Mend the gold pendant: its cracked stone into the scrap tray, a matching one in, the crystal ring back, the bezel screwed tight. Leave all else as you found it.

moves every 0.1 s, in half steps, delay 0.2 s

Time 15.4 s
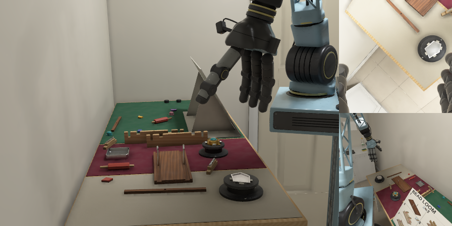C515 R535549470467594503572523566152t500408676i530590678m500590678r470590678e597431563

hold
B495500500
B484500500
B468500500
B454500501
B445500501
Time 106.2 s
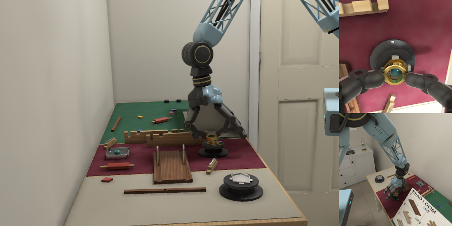C515 R535604569516599499598484493029t500471658i530601674m500524660r470601674e593447598

R508502501501500510500
R504502499501500513500
R504504499502500517500
R500504500502500517500
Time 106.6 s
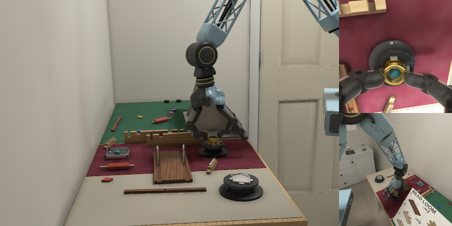C515 R536605569511599499599489493029t500471658i530601674m500524660r470601674e595446596

R501504502501500513500
R500506500499500508500
hold
R498502501
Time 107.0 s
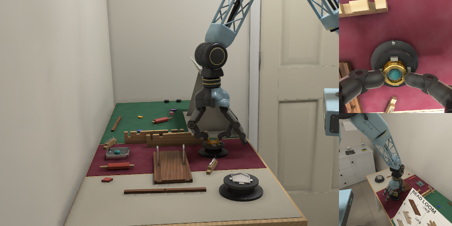C515 R536606569501600500600499493029t500472658i530601674m500524660r470601674e599443593

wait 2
Rt500505498i500499500m500492498r500499500
R498502501500504500500t500506497i500498501m500490497r500498501
R498502501500522500500i500497501r500497501
R500502500500546500500i500496502r500496502
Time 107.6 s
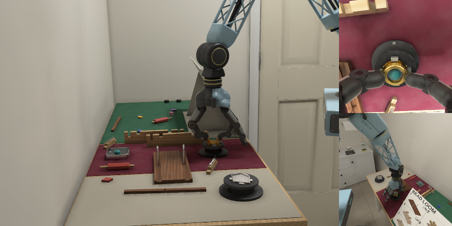C515 R536606569500600500600500493029t500472658i530600674m500525660r470600674e599443593

R500502500500576500500
R499502498502598499500
R499502498502608499500
R499502498500610500500
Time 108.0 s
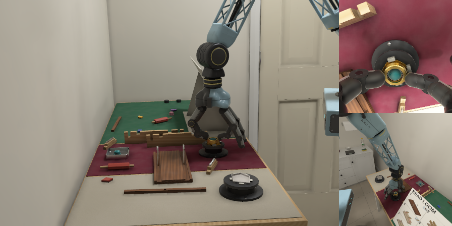C515 R536606569500600499593500463029t500472658i530596676m500525660r470596676e599442590

R497502500500610500500e502498451
R497502500502608499500
R496502498502608499500
R497502500501610502500
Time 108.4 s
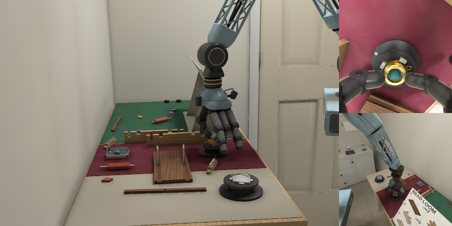C515 R536606569500600499540499409029t500472658i530596676m500525660r470596676e600441581

R496502501501610502500
R496502501502608499500
R496502501502608499500
R496502501500610500500e500506452
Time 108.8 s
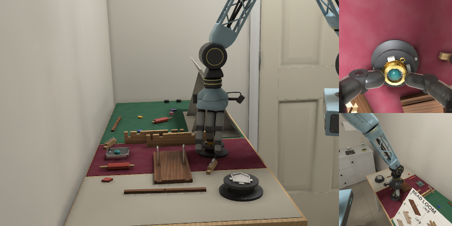C515 R536606569500600500464500407029t500472658i530596676m500524660r470596676e601441572

R496502501500610500500
R497502503500608500500
R497502503500592500500
R498502501500554500500
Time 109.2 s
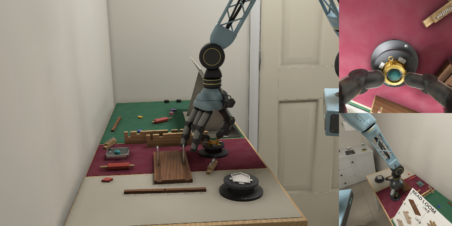C515 R536606569500600500409500458029t500471658i530595676m500523660r470596676e602442563

hold
hold
Rt500506498i500499500m500493498r500499500
R500504500t500502499m500497499
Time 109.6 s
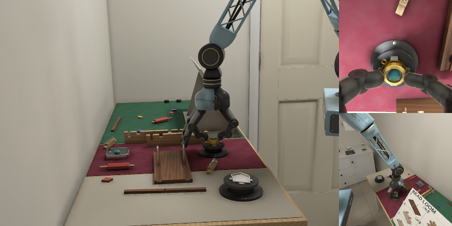C515 R536606569500600500400500500029t500471658i530595676m500523660r470596676e602442559

R502504499t500499500i500501500m500501500r500501500
R503504500i500501500r500501500
Rt500499500
R503502500502496499500t500498500m500502500
R502502499502478499500t500497500m500503501
R502502499500454500500t500495500i500507497m500507501r500507497
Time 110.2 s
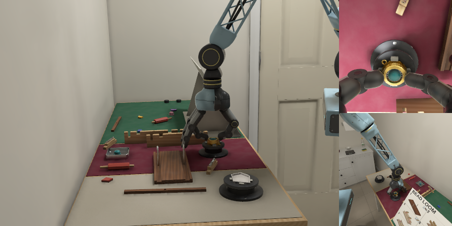C515 R536606569500600500400500500030t500470658i530596676m500524659r470596676e602442559

R501502502500424500500t500497500i500516491m500508501r500516491
R501500502500404500500t500499500i500517490m500505500r500521487
R500500500500394500500i500514491m500501500r500518487e496496538
R500498500499392498500i500512491r500512491
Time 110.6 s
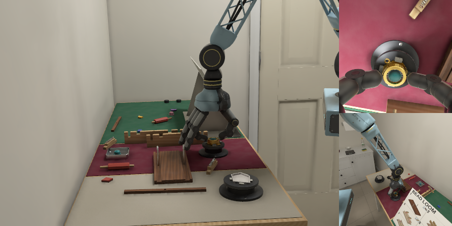C515 R536606569500600500405500469040t500467658i530603673m500530660r470603673e601442562

R500498500499392498500i500509493r500508493
R498500501500394500500
R498500501498394501500i500505496r500503497
R500500500498394501500i500504496e497500540
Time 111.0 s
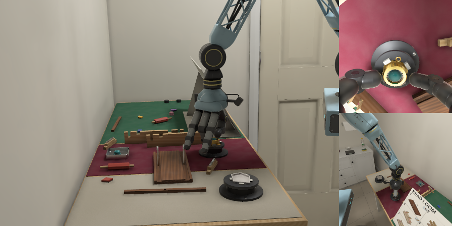C515 R536606569501600500454501411041t500467658i530619662m500531660r470622660e601441571

R501498502500392500500i500503497
R500500500500392500500
R500500500500394500500
R498500501500394500500
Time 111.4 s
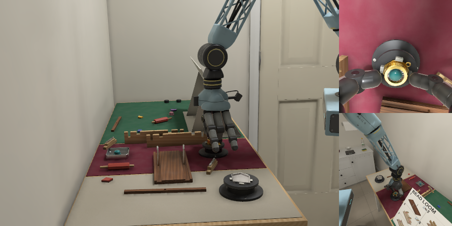C515 R536606569500600500529500404041t500467658i530623658m500531660r470624657e600441579

R500500500500394500500e496504541
R500500500497394500500
R501500502497410500500
R501500502500448500500
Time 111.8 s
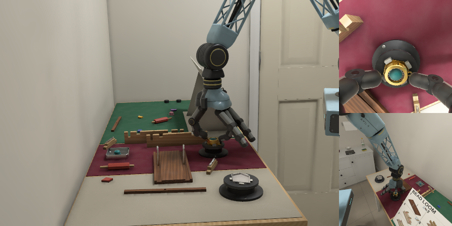C515 R536606569500600501588500453041t500467658i530624657m500531660r470624657e599442588

hold
R500500497
hold
Rt500503500m500497500
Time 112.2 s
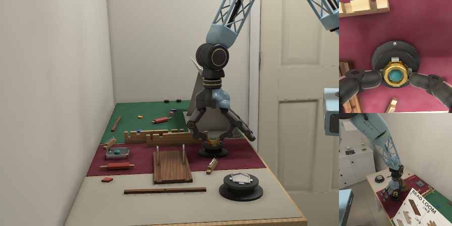C515 R536606569500600500600500494041t500467658i530624657m500531660r470624657e598443594

Rt500506500m500495500
Rm500495500
Rm500495500
Rt500503500m500500499
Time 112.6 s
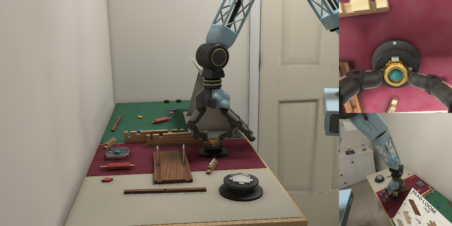C515 R536606569500600500600500493036t500469658i530624657m500529660r470624657e598443593

Rm500501500
R500500500500508500500t500499499i500499501m500496498r500499501
R500500500500530500500t500500499i500495505m500493498r500495505
R500500500500556500500i500493506r500493506
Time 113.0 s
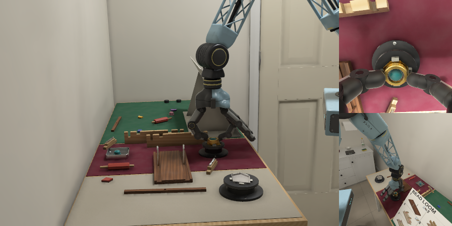C515 R536606569500600500600500492031t500473658i530624657m500527660r470624657e598443593

R500500500500582500500t500502499i500493506r500493506e504494462
R500500500500600500500i500495504
R500500500500608500500i500495503r500495504
R498502501500608500500t500503499
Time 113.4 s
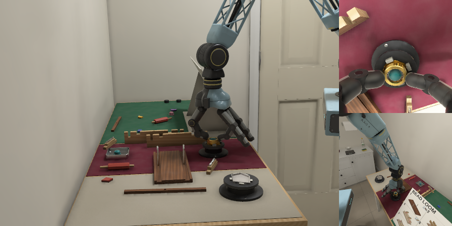C515 R536606569500600500586500449030t500472658i530618663m500525660r470618663e599442589

R498502501500606500500i500495503m500494498r500496503
R500500500502606499500i500492505m500493498r500496502e503498452
R500502500502608499500t500504499r500496502
R500502500500608500500t500504498i500492505m500492497r500495503
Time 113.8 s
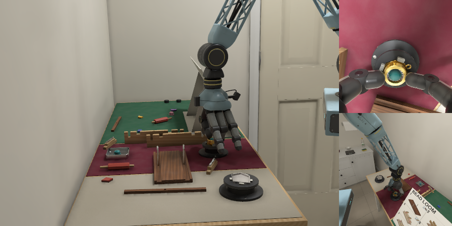C515 R536606569500600500525500403030t500472658i530612667m500525660r470613666e600441581

R500502500500608500500t500505498i500492504m500491497r500492505
R500502500500606500500i500492504r500492505
R500502500502606499500i500493504r500492505e503504452
R500502500500606500500
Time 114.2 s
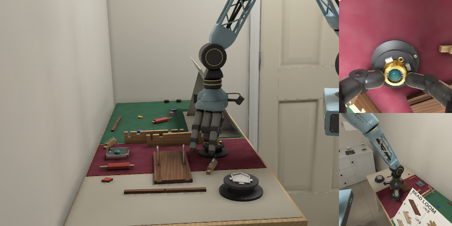C515 R536606569500600500449500414030t500472658i530602673m500525660r470606671e601441572

R500502500500608500500i500496502r500496502
R501502502500608500500
R500502500502580499500
R500502500502538499500r500498501
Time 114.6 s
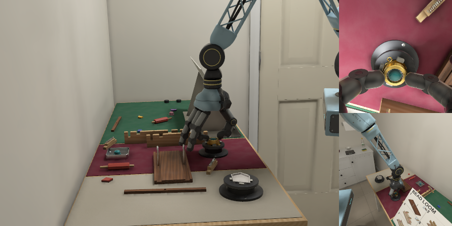C515 R536606569500600500403500474030t500472658i530596676m500525660r470599675e602442563

R500502500500508500500
hold
Rm500492497r500499500
Rt500503499m500496499
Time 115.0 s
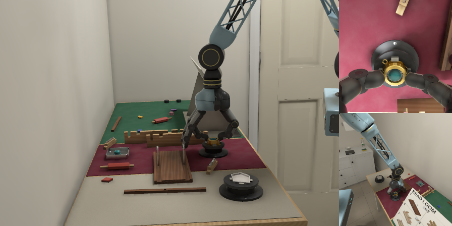C515 R536606569500600500400500501030t500471658i530595676m500524660r470597676e602442559

Rt500499500m500499500r500501500
Rm500501500
R502502499t500499500
Rt500498500m500502500
Rt500497500m500503500
R501502502500484500500t500496500m500505500
R501500502500464500500e497498508
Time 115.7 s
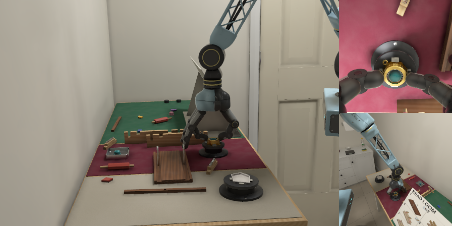C515 R536606569500600500400500500032t500470658i530595676m500526660r470598676e602442559

R500500500500436500500i500514493r500512493
R499500498500410500500i500517491r500518488
R498500501500396500500i500517490r500518488
R500498503500394500500i500516489r500514490
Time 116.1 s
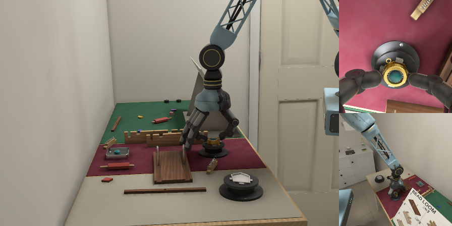C515 R536606568500600500405500468040t500467658i530602673m500530660r470603673e601442561

R500498500500394500500t500501500i500513490r500511492
R500500500498392501500t500501500i500509492r500507494e497500540
R500500500498392501500i500504496
R501500502500392500500i500505496r500503497
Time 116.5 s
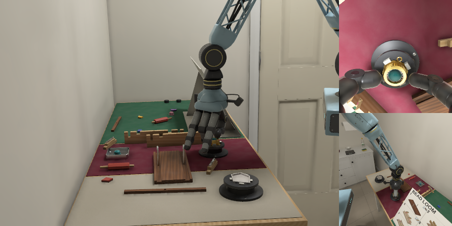C515 R536606569500600501455501411040t500467658i530621660m500530660r470622659e600441570

R500498500500394500500i500505496
R500500500499394498500i500505496r500503497
R500500500500394500500r500505496
R500500500500394500500
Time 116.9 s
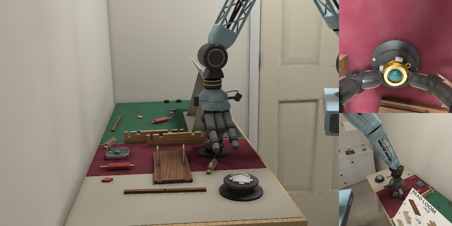C515 R536606569500600500531500405040t500467658i530624658m500530660r470622660e600441578

R500500500498392501500e497504540
R500500500498392501500r500503497
R501500502500398500500
R500500500500434500500
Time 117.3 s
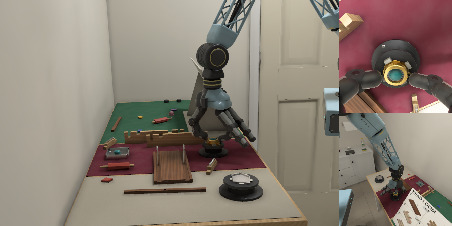C515 R536606569500600500589500454040t500467658i530625657m500530660r470624658e599442587

R500500500500474500500
hold
hold
Rt500502500m500499500r500502498
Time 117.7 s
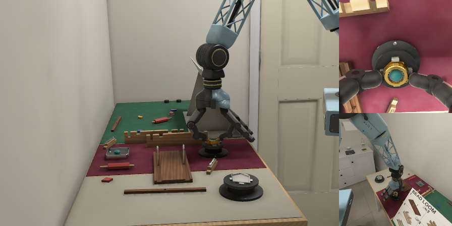C515 R536606569500600500600500493040t500467658i530625657m500530660r470623659e598443593

R500500500499500498500t500505500m500496500
Rm500495500
R498500501500500500500t500504500
Rt500503500m500495500
